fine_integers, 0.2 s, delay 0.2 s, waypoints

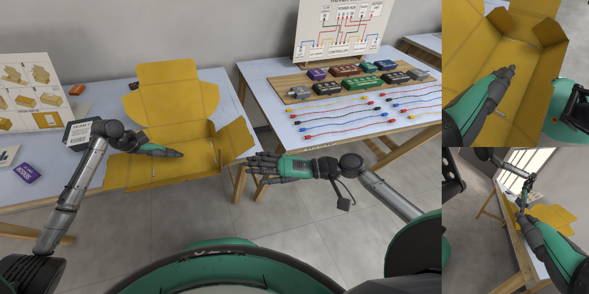R 319 -191 832, 12 39 -92, 26 88 40, 30, tips 56 104 74, 27 143 97, 4 153 102, -17 145 97, -40 123 85. L 384 170 821, -52 -10 -85, -74 53 40, 30, tips 55 -104 74, 27 -144 97, 4 -153 102, -18 -145 98, -40 -123 85. Base. Head -5 50. Camera 106 -7 1338, 58 -5 -81, -9 -100 1
31900,-19077,83157,4366,29846,6273,2972,5570,10374,7447,2676,14347,9706,392,15345,10170,-1731,14504,9726,-4006,12286,8486,38374,17013,82061,12823,-22635,-2466,2964,5508,-10387,7416,2701,-14360,9701,417,-15343,10163,-1764,-14465,9770,-3964,-12326,8503,0,0,0,-859,8705

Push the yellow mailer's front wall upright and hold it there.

32042,-19062,83136,4384,29862,6266,2985,5651,10339,7481,2656,14392,9674,387,15411,10103,-1727,14505,9726,-4003,12285,8486,37950,17139,80999,12575,-21904,-3243,2882,5575,-10433,7431,2703,-14358,9704,366,-15276,10244,-2631,-13271,10820,-3968,-12278,8572,58,-39,9,-859,8702
